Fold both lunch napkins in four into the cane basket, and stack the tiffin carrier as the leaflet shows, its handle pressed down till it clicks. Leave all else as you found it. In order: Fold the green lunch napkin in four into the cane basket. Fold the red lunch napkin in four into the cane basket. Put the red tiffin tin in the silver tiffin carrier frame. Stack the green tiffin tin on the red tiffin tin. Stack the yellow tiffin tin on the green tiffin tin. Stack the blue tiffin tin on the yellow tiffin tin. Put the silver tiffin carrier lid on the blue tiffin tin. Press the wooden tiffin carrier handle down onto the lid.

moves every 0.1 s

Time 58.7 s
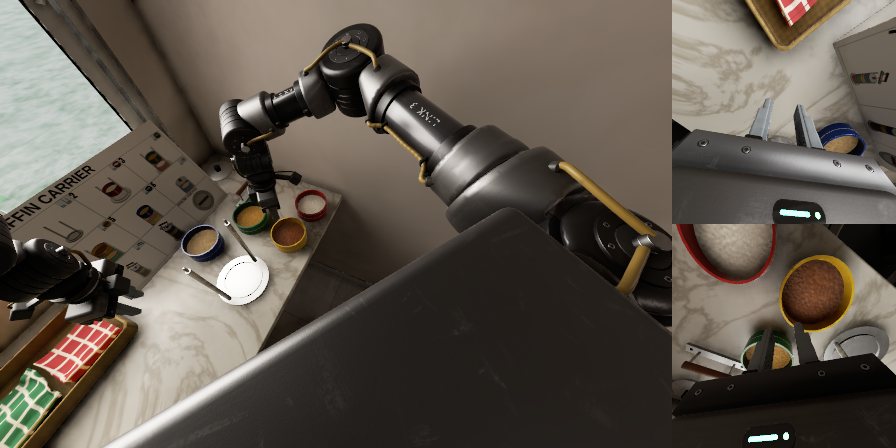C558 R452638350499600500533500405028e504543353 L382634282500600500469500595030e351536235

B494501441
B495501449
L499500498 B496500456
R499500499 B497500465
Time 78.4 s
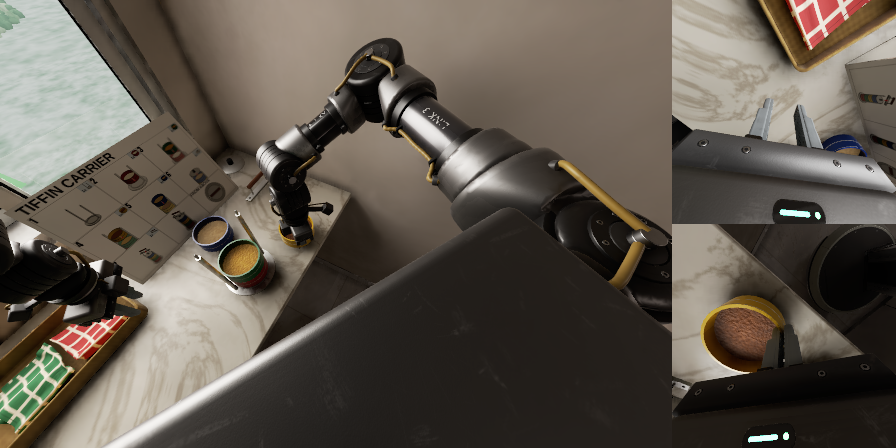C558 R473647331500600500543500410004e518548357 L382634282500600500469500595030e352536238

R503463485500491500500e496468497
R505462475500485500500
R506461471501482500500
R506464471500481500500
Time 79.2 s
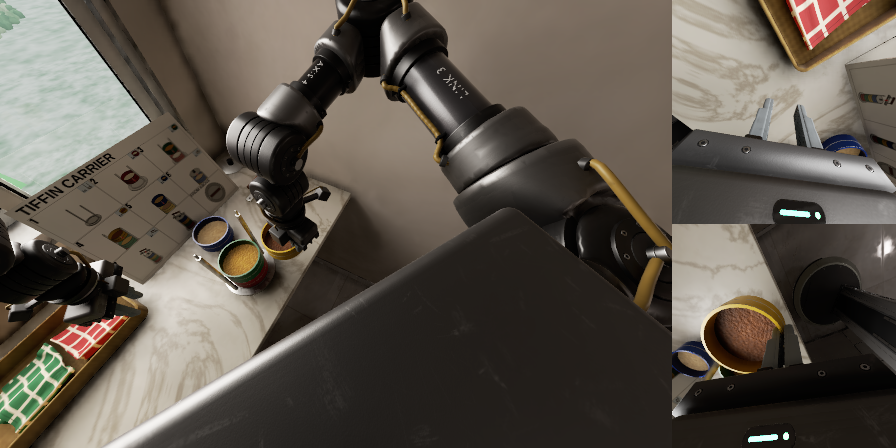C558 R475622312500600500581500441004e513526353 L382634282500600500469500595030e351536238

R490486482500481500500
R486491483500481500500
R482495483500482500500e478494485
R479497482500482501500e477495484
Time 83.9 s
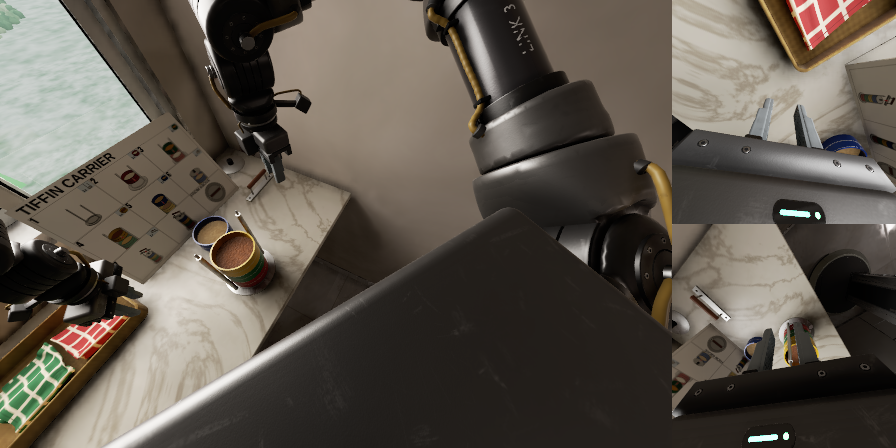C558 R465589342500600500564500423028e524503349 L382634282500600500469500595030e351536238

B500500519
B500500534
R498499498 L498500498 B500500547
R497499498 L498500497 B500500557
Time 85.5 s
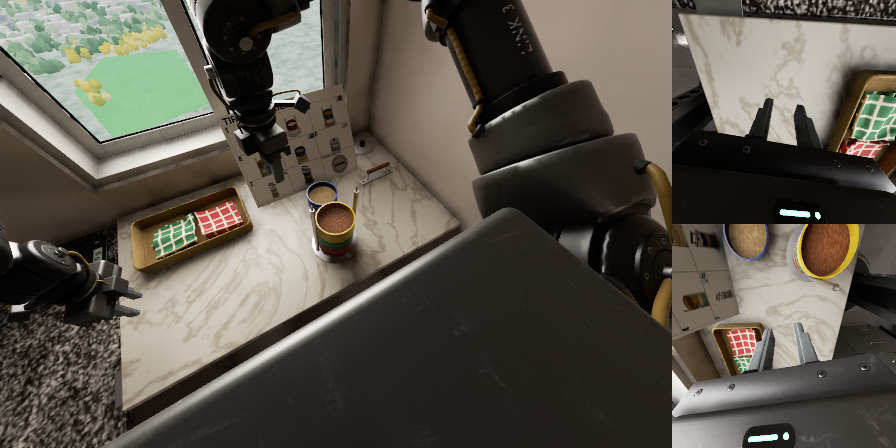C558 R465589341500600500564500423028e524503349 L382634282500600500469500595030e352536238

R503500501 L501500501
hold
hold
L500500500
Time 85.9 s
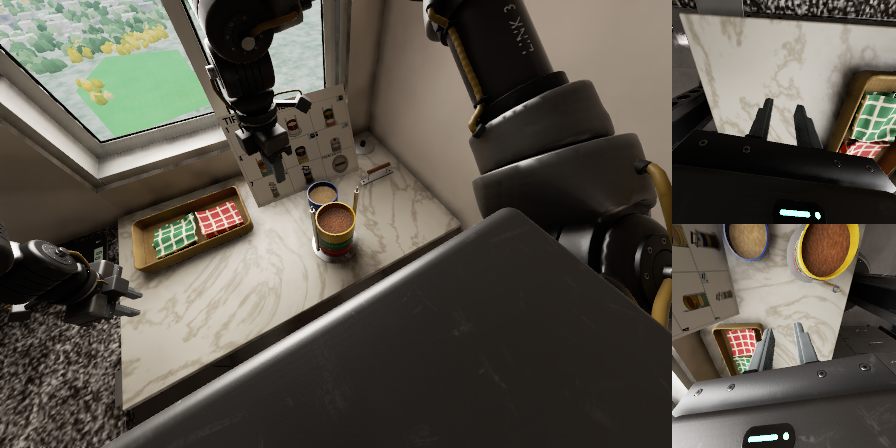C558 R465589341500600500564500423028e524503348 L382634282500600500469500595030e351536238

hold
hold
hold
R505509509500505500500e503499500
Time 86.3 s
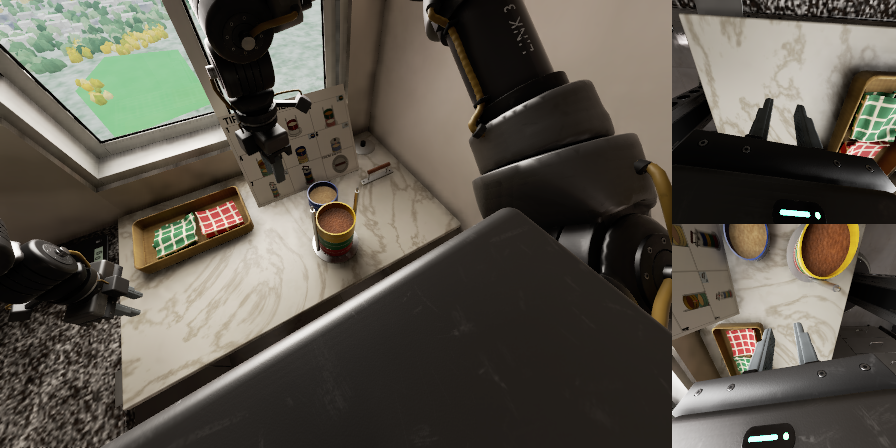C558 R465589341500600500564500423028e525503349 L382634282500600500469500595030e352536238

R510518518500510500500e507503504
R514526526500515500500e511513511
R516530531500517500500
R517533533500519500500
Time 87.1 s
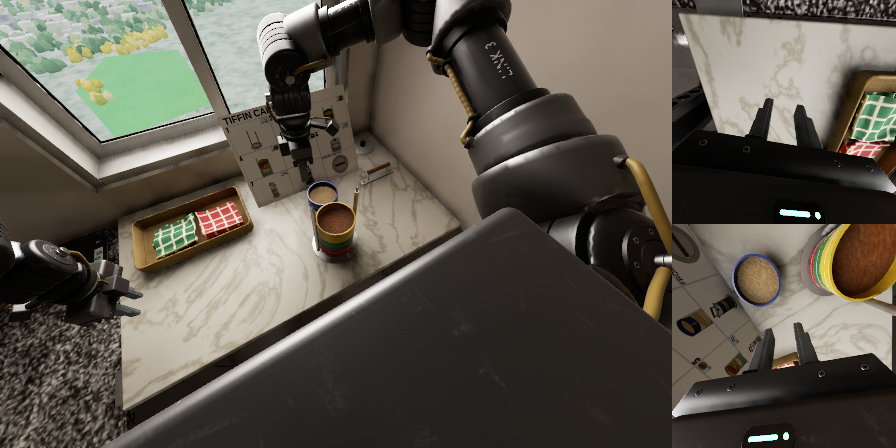C558 R477613365501600499523499403028e533519358 L382634282500600500469500595030e351536238

R517533533501519500500
R518533533500519500500
R518533533500519500500
R517532533501518500500
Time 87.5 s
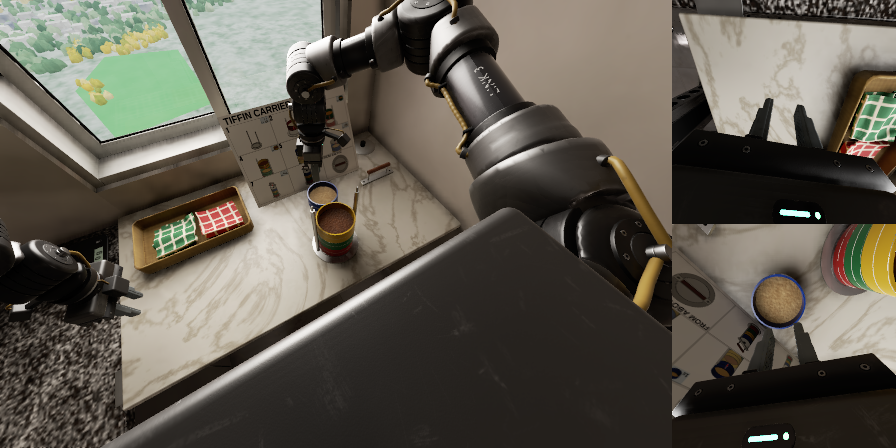C558 R485627379500600499496499400028e537531361 L382634282500600500469500595030e351536238

R516531532501518500500
R515527528501516500500
R511520521500512500500
R506511512500507500500
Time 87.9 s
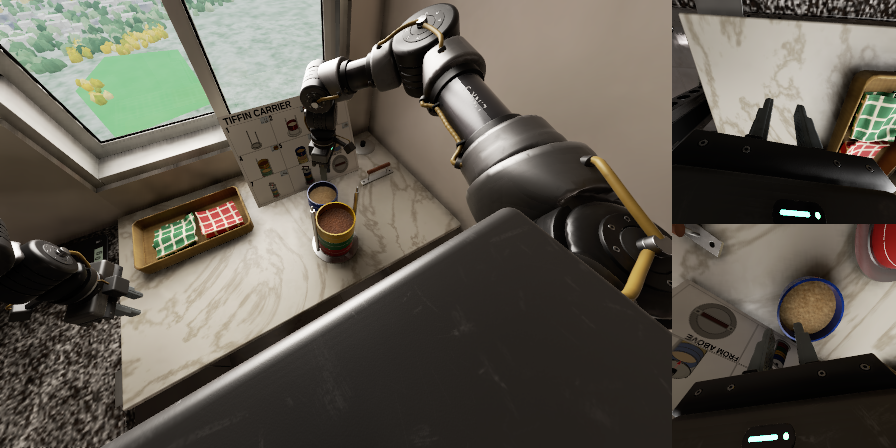C558 R490638390500600499474500404028e538540363 L382634282500600500469500595030e351536238

hold
hold
R500499499
R500502500
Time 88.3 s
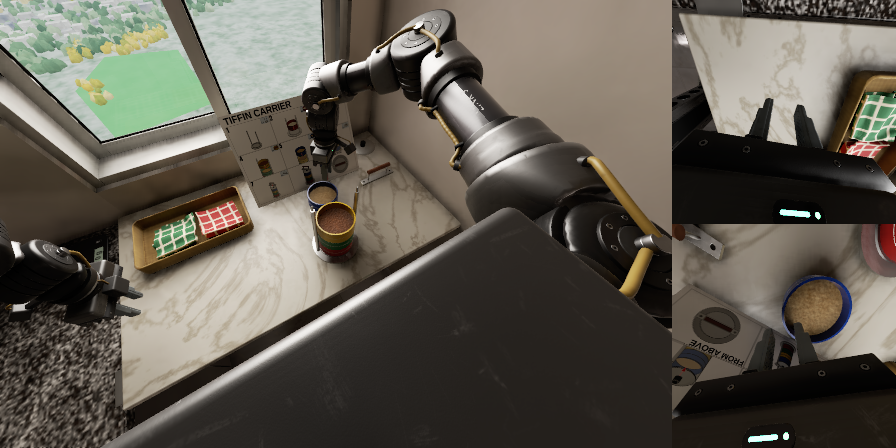C558 R491639391500600500472500404028e538541363 L382634282500600500469500595030e351536238

R500513500501499501500
R500525500
R500530499
R499526500
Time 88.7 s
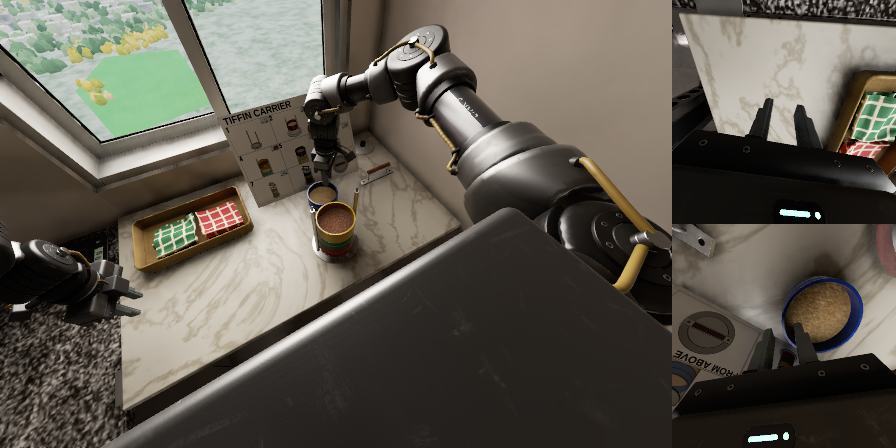C558 R491647391500600500472500404028e537547363 L382634282500600500469500595030e351536238

R500515500
hold
R500500499
R500500499500500500472
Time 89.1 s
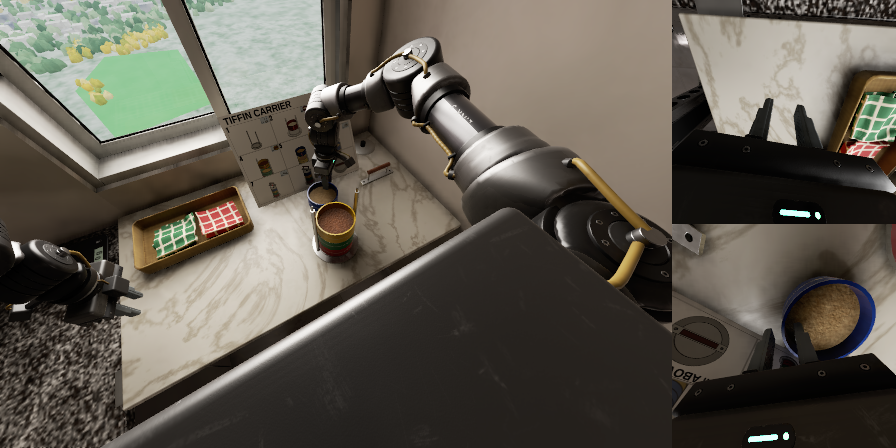C558 R491651391500600500472500404028e537550363 L382634282500600500469500595030e351536238

hold
hold
R500501500
hold
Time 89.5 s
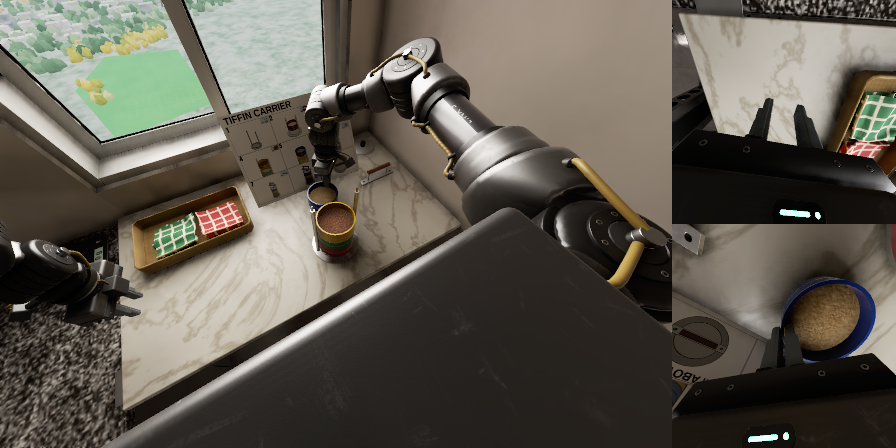C558 R491651391500600500472500404004e536550363 L382634282500600500469500595030e351536238

hold
hold
hold
R500487499500499500500
R499472497500498500500e505477501
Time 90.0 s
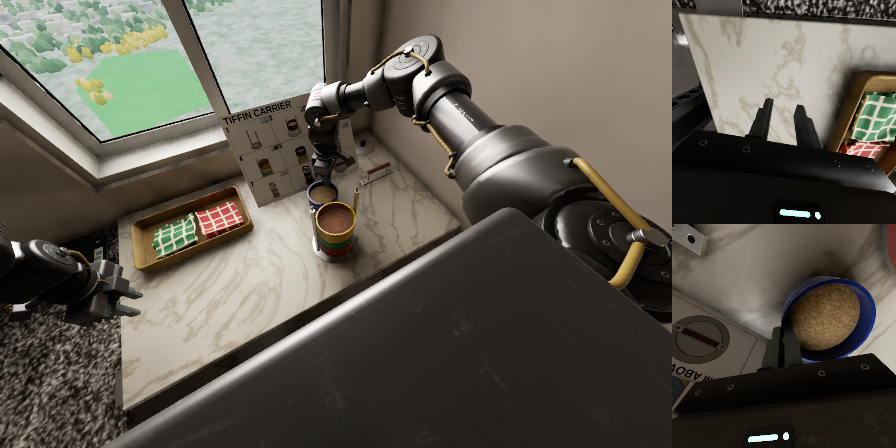C558 R491648391500600501473500404004e537549362 L382634282500600500469500595030e351536238

R495458492500494500500e505468500
R494453485500490500500e506466499
R493448483500487500500e506461497
R494448482499485500500
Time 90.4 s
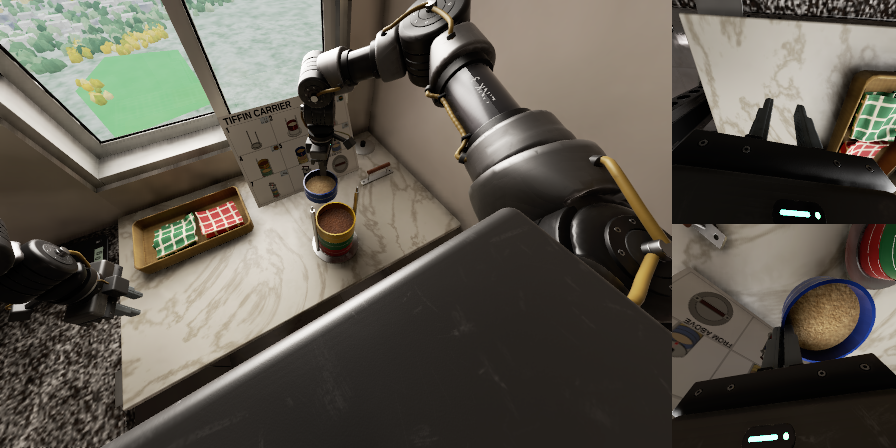C558 R488628385500600501488501401004e539534362 L382634282500600500469500595030e351536238

R496449481499484500500
R498451478499484500500
R500457469500483500500
R500467462500483500500
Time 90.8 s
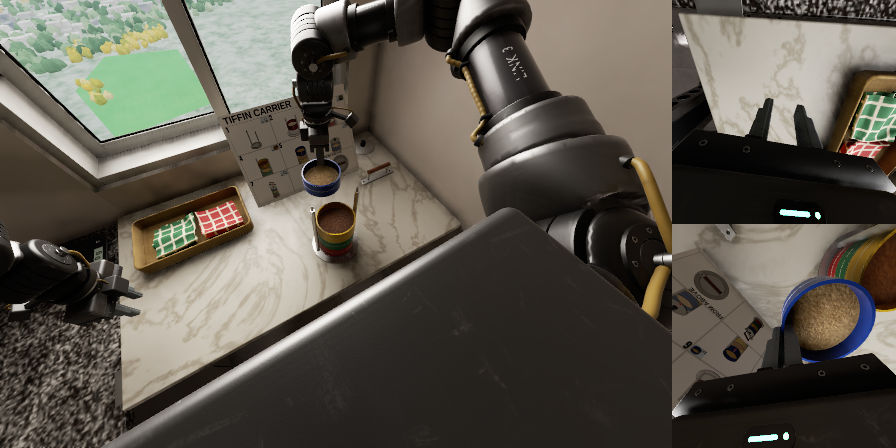C558 R488610374499600501512501401004e543520360 L382634282500600500469500595030e351536238

R500482462500485500500e506482495
R501494467499490499500e502490497
R501501480499495499500e500497499
R500501493499498500500
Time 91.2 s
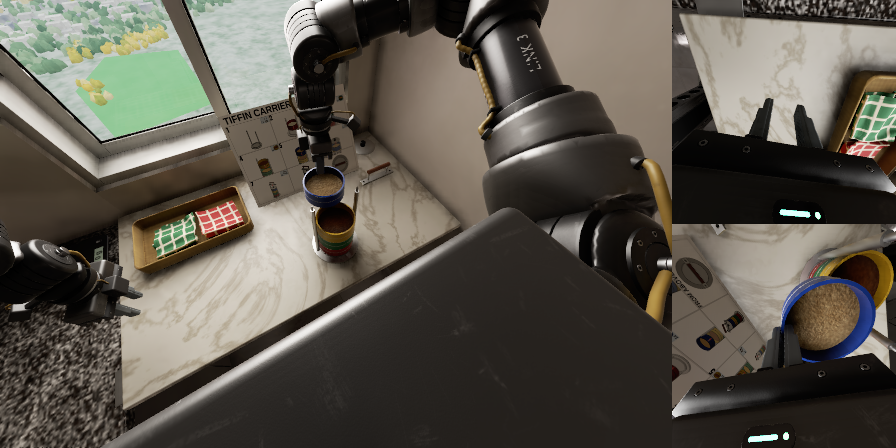C558 R488607364500600501524501403004e545516359 L382634282500600500469500595030e351536238

hold
hold
R505501489
R509502478
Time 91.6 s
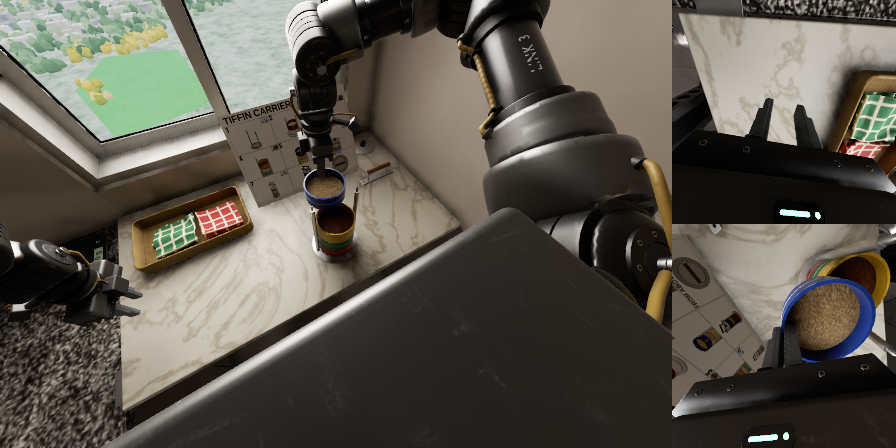C558 R489608361500600501524501403004e546516358 L382634282500600500469500595030e352536238

R513503472
R514503472
R513506474
R511509478e504502501
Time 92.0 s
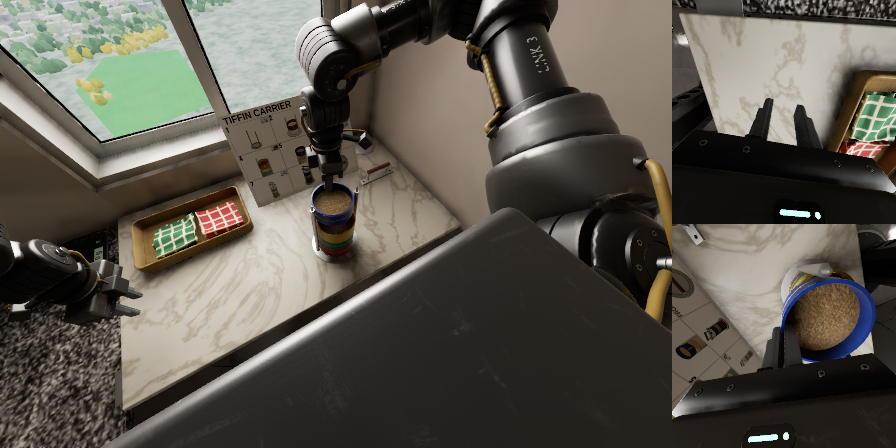C558 R494610350499600501524501403004e549517359 L382634282500600500469500595030e351536238

R506512487
R502512495499500500518
R500509499
R500504500
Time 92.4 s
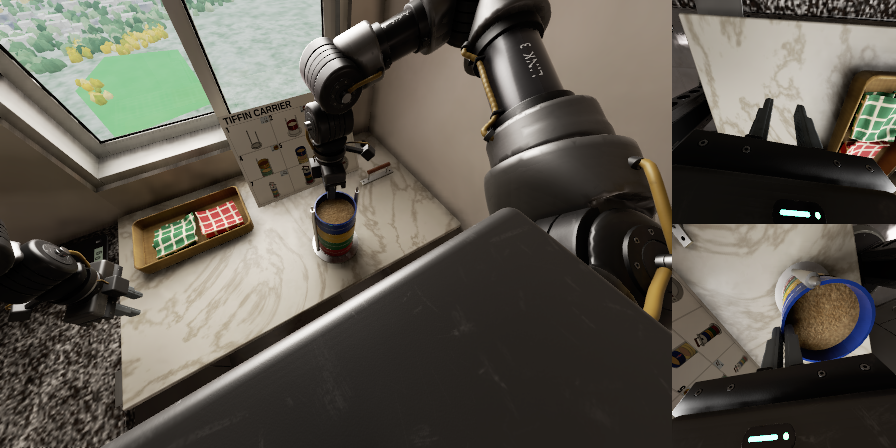C558 R495615348499600501524501403012e550519360 L382634282500600500469500595030e351536238

R500501500
hold
hold
hold
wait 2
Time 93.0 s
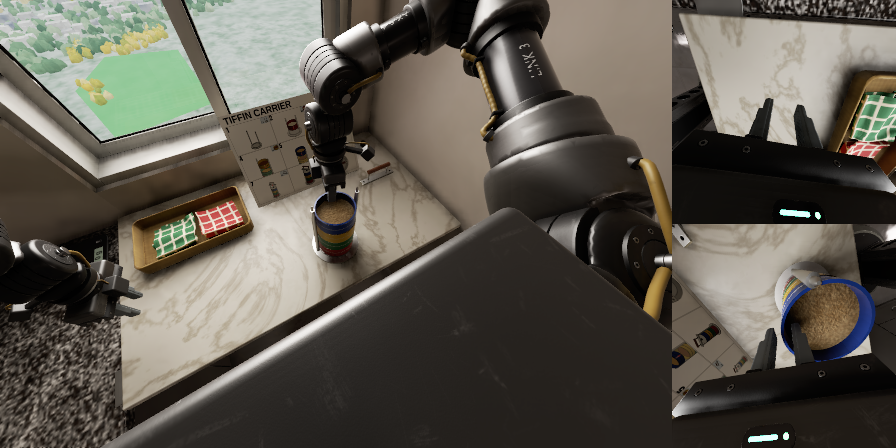C558 R495615348500600500524500403022e549520360 L382634282500600500469500595030e351536238

R501487502500501500524
R502475507500502501500
R504475524500506503500
R508483542499511505500
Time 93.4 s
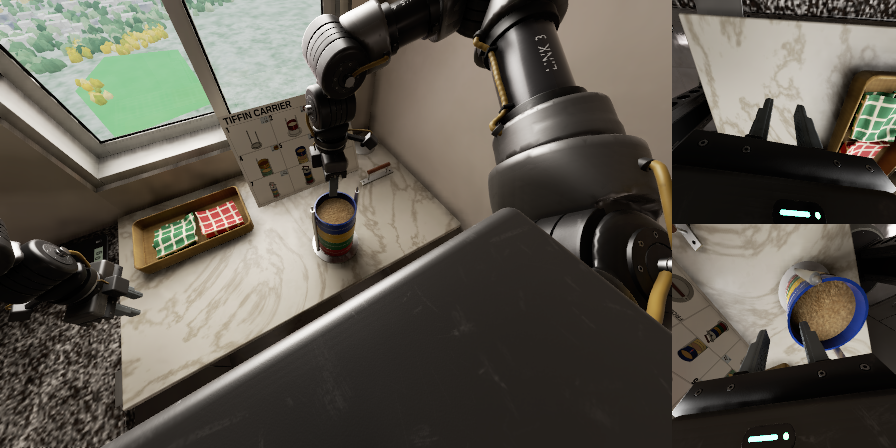C558 R496607352498600500521501402046e554516359 L382634282500600500469500595030e352536239

R512489553499515507500
R515491555499517508500e533503498
R517494554500517508500
R518495553501517508500
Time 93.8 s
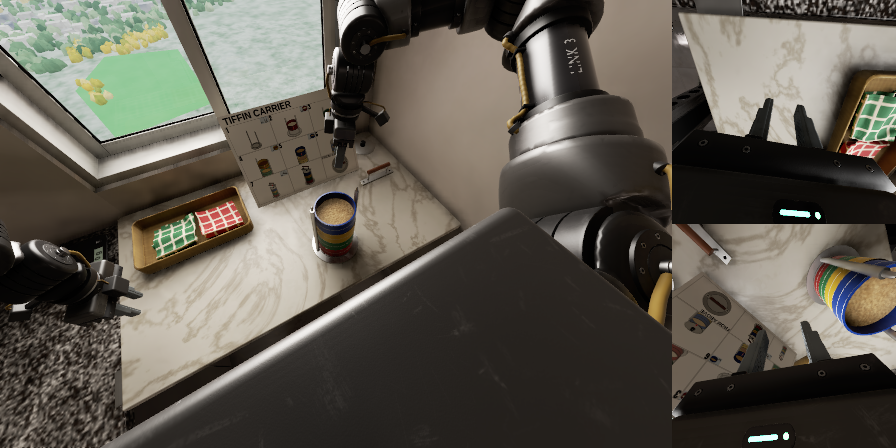C558 R501604374487599500498500400046e567518358 L382634282500600500469500595030e351536238

R519497551501517508500
R520499553502518508500
R521503553502518507500
R521507553503517507500
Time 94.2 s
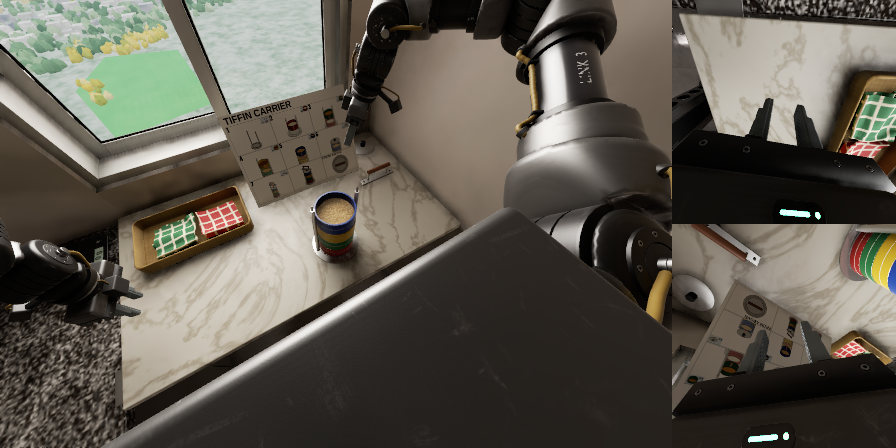C558 R510603396477597506473500404046e576523358 L382634282500600500469500595030e351536238

R520510553503517507500e508514501
R519513553504517507500e504515502
R518517552504518507500e502518503
R517521551505518507500e498522505
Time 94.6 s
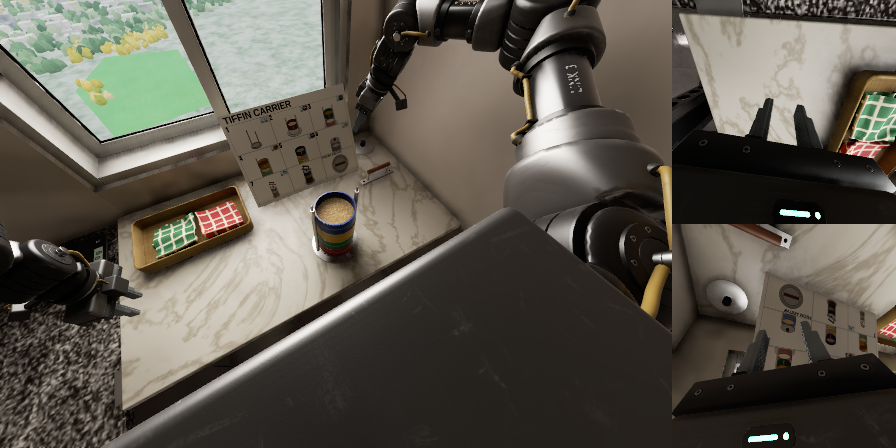C558 R518608417470594517451500413046e578529359 L382634282500600500469500595030e351536238

R515526549505518507500
R514531546506518507500
R513536542506518506500
R511540538506518506500
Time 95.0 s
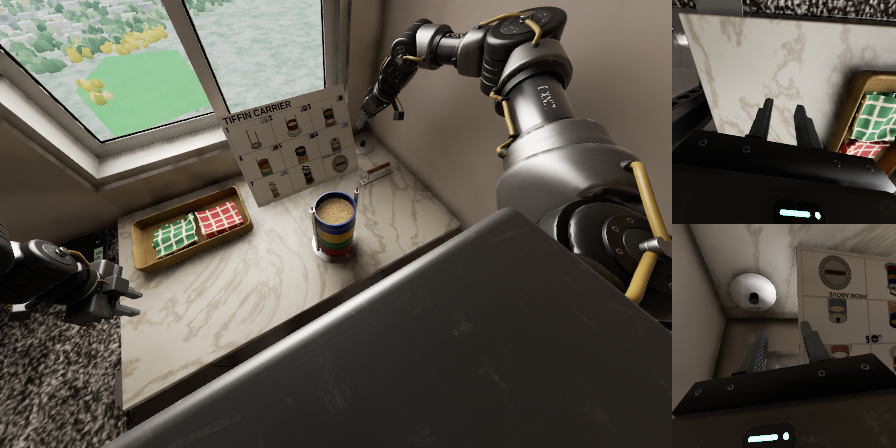C558 R524620437468589531430500428046e575541361 L382634282500600500469500595030e351536238

R509544531507518506500
R507548525507517505500
R506543518507515504500
R503535512505512503500
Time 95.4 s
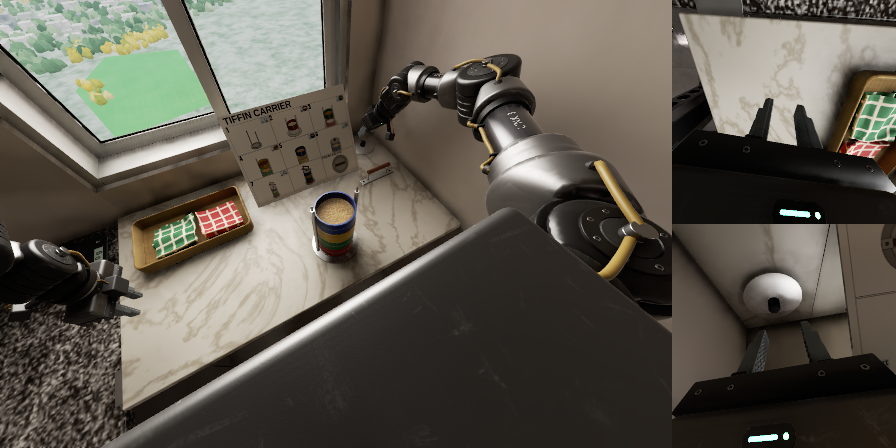C558 R529638448471584546416500446046e571556362 L382634282500600500469500595030e351536238

R500519505503507502500
R498507501
hold
hold
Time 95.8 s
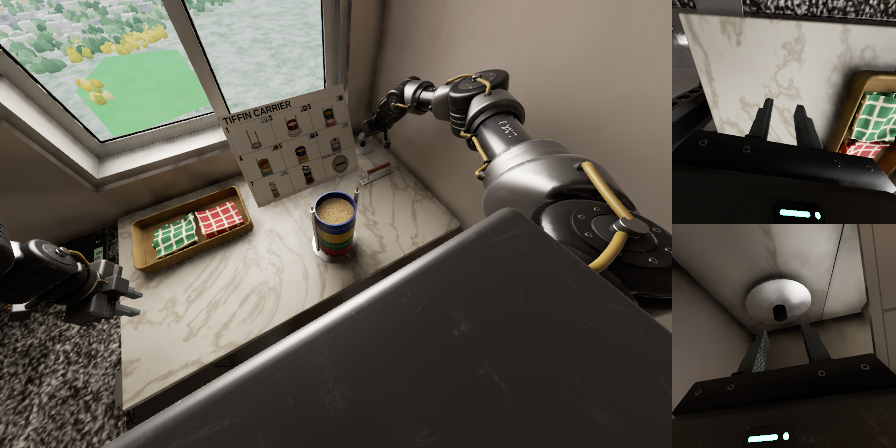C558 R529643450472582550412500452046e570561362 L382634282500600500469500595030e351536238

hold
hold
R499513504
R499524509501500500500
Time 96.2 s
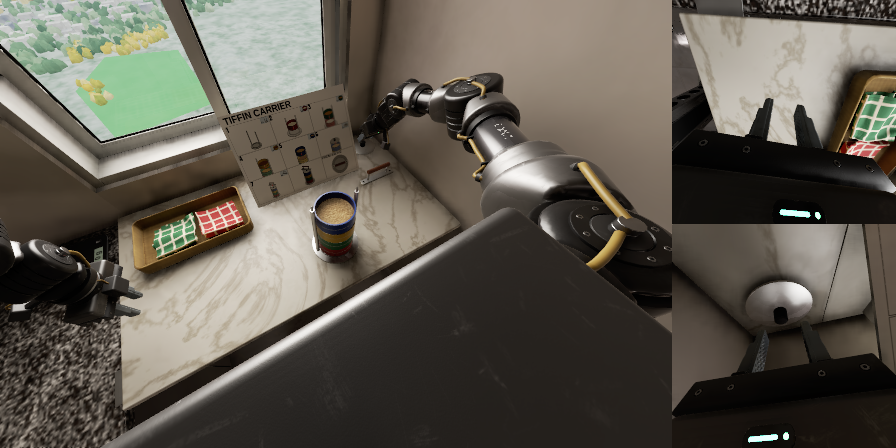C558 R529647451472582550412500452046e569562362 L382634282500600500469500595030e351536238

R496528512
R495523512500500500460
R495513507500500500460
R498504503501501500460
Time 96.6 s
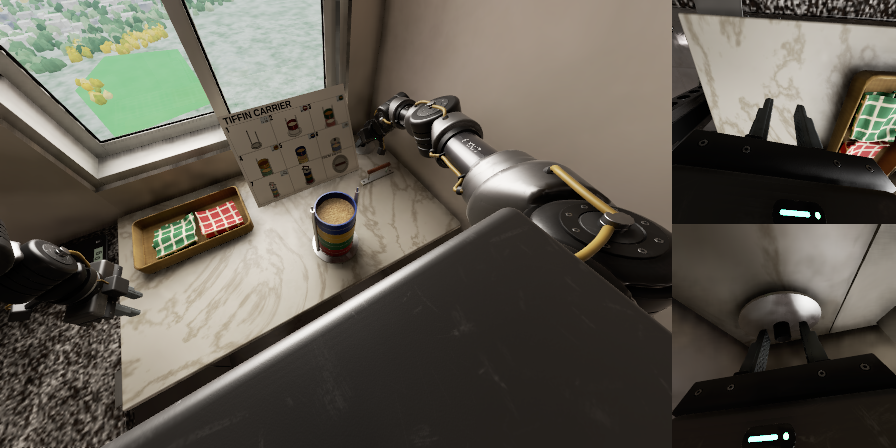C558 R527654454472582550413500452035e555573360 L382634282500600500469500595030e352536238

R500500500501501500460
R501500499500500500472
hold
hold
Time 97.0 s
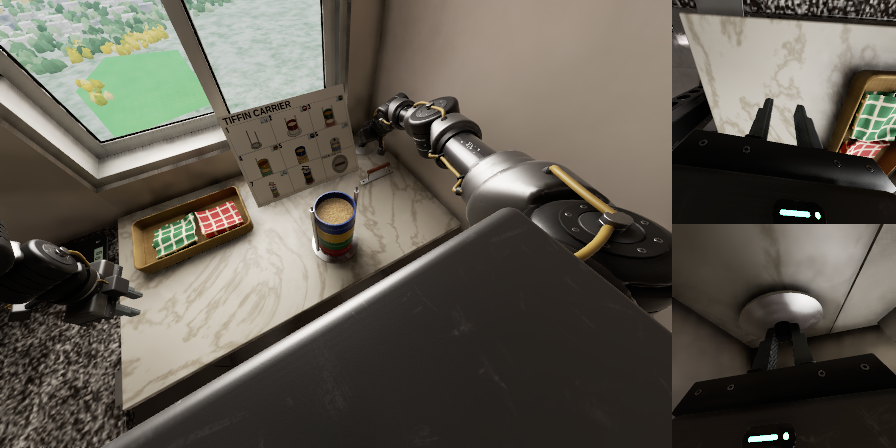C558 R527654454472582550412500452020e554573361 L382634282500600500469500595030e351536238

hold
hold
hold
hold
R500485500
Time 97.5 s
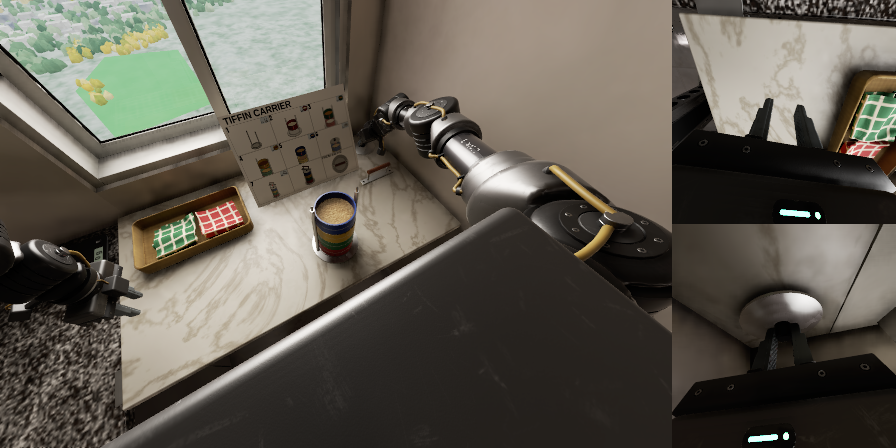C558 R527654454472582550412500452020e554573360 L382634282500600500469500595030e351536238

R500468500e525469505
R500452499500498500500e530457506
R501446496500497500500
R500442496500496500500
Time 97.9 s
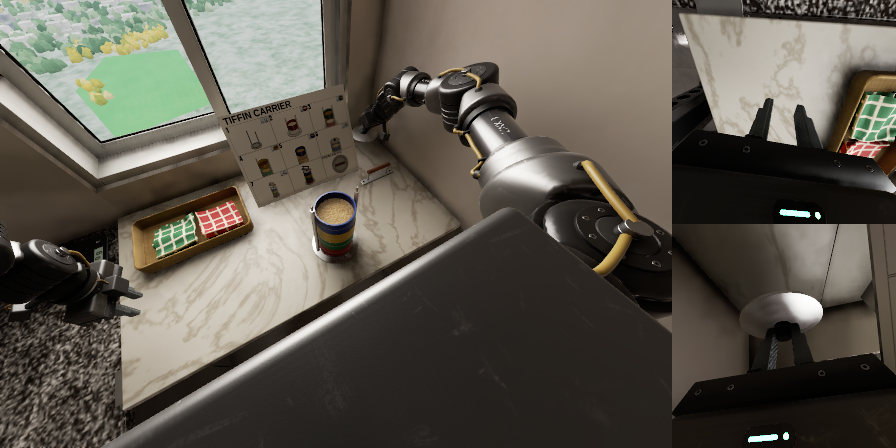C558 R527635454471582550414500450020e565559363 L382634282500600500469500595030e351536238

R499440496500496500500
R498442495499495500500
R497441494500494500500
R496442492500493500500e510463496
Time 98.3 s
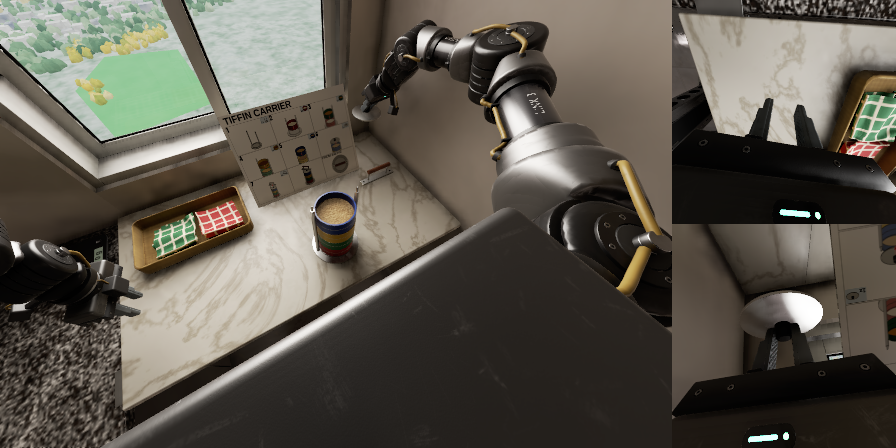C558 R526611451468582548418501443020e573544362 L382634282500600500469500595030e351536238

R495441490500493501500e509463495
R493442488499491501500e506465494
R491443486500490500500
R489445484500488500500
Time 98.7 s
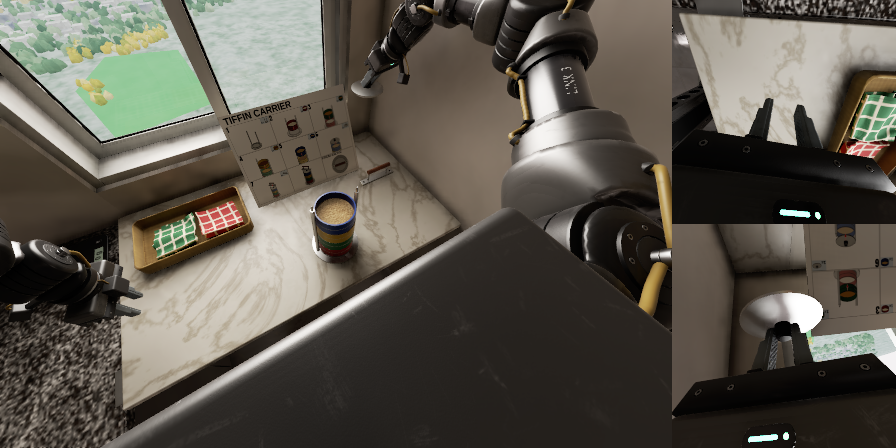C558 R523587446461582543426500433020e576529359 L382634282500600500469500595030e351536238

R487446481500487500500
R486448478500486500500
R483448475500484500500
R480451471499482500500
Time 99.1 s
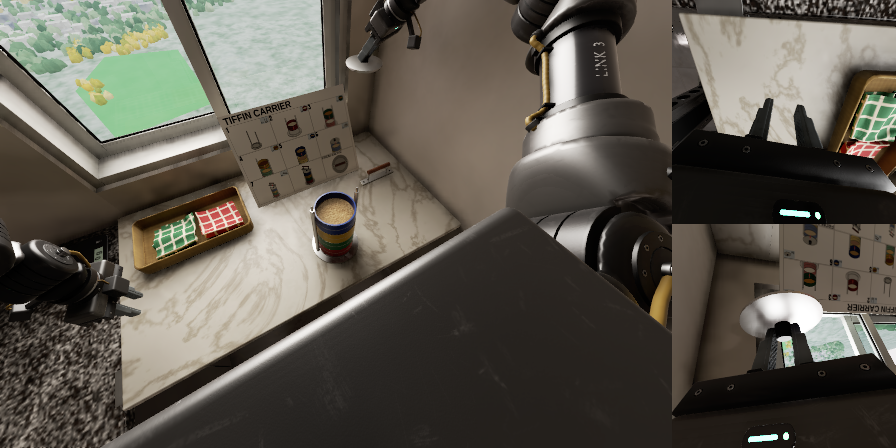C558 R517566437453582534441500419020e576518356 L382634282500600500469500595030e351536238

R478456469500480500500
R477462468500480500500e491473491
R477469468500480500500
R478475468500479500500
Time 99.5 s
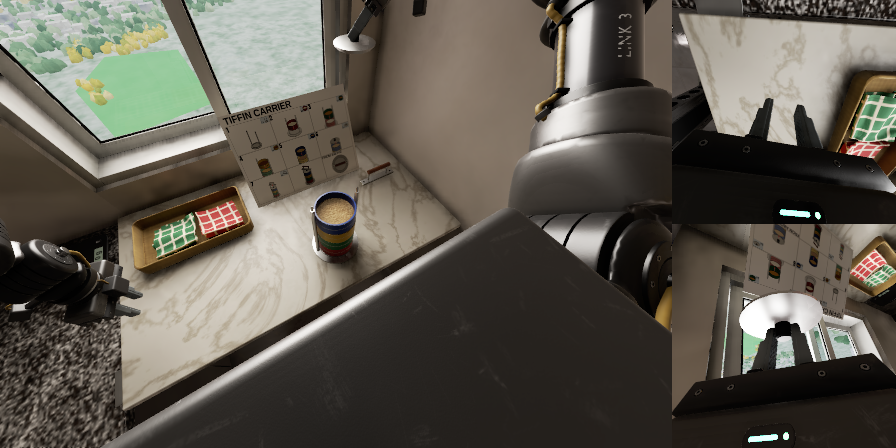C558 R508551424446582520467500406020e573507353 L382634282500600500469500595030e351536238

R478482468500479500500
R478488468499480500500
R479492469499480500500
R480496470500480500500
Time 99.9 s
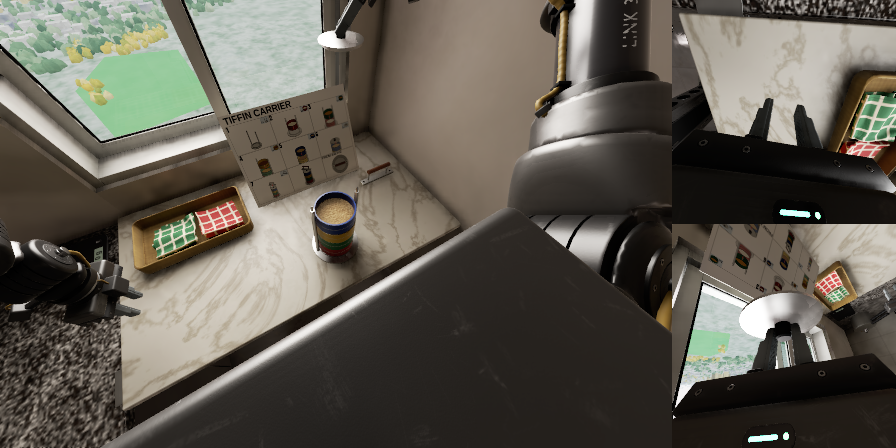C558 R499546411443582503495500400020e569502351 L382634282500600500469500595030e351536238

R481500470500480500500
R483504470500480500500
R484507471500480500500
R485509472500479500500
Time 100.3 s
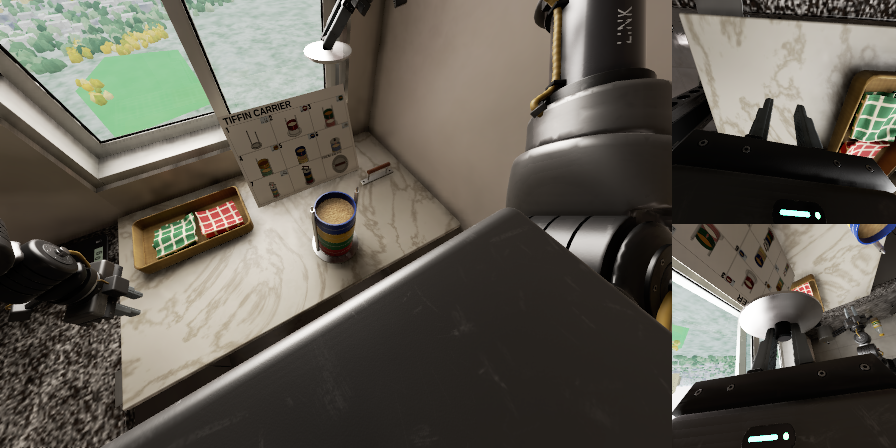C558 R492548399444582487524500403020e565501351 L382634282500600500469500595030e351536238

R487511473500480500500
R488514474500480500500
R489516474499480500500
R491517475499480500500
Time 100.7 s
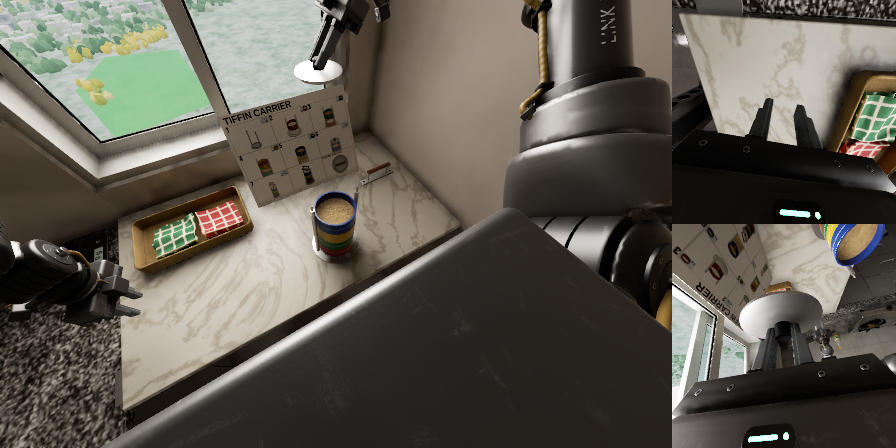C558 R487554388451582471551500414020e560501352 L382634282500600500469500595030e351536238

R492518477500480500500
R494519478500480500500
R495520478500480500500
R496520478500480500500e486498499
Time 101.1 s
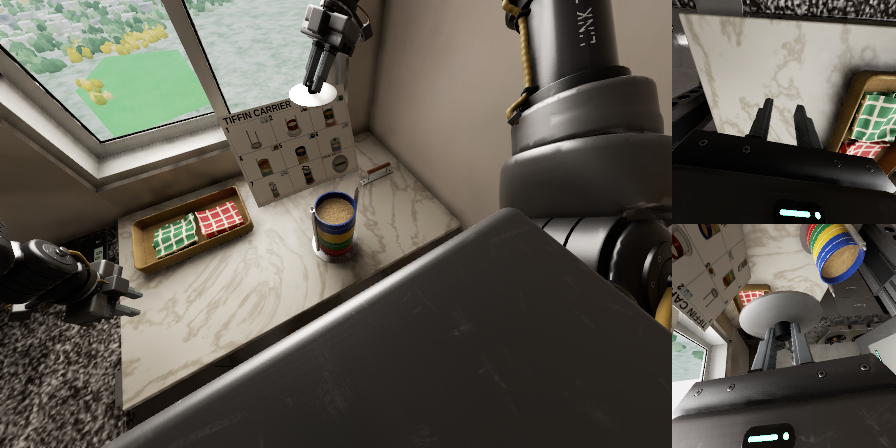C558 R485563379461582458573500432020e554501352 L382634282500600500469500595030e351536238

R497520479500480500500
R499520480500480500500
R500521480500480500500
R500521482500480500500
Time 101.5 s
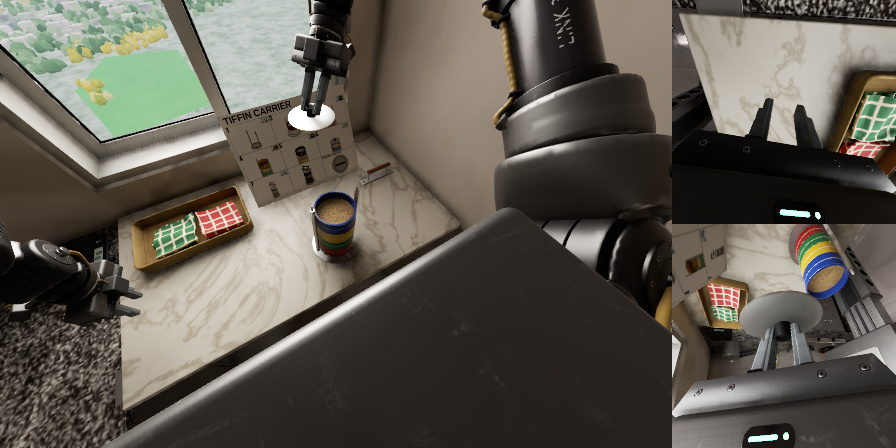C558 R484571370475582449590500456020e547501352 L382634282500600500469500595030e351536238

R502521482500480500500
R502521483500480500500
R503521482500480500500e477505499
R503521483500480500500e476508500
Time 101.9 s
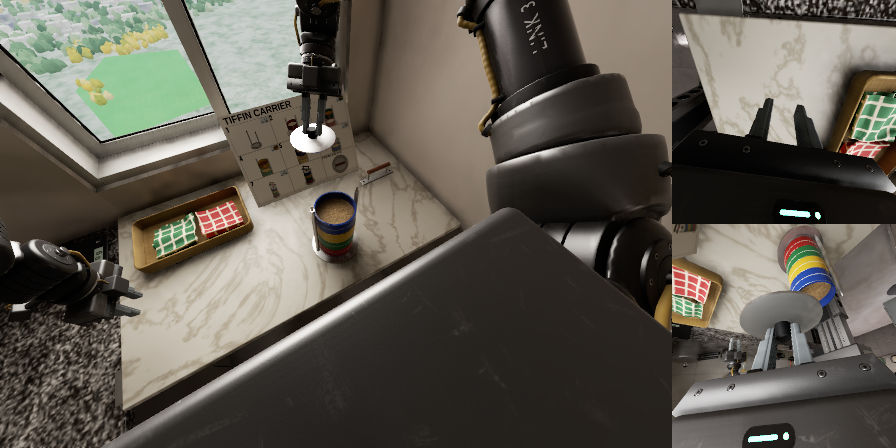C558 R485580363490582444599500483020e538501351 L382634282500600500469500595030e351536238

R504521484500480500500e476509500
R505520485500480500500e476507498
R506520485500480500500e477508498
R506519486500480500500e479509498
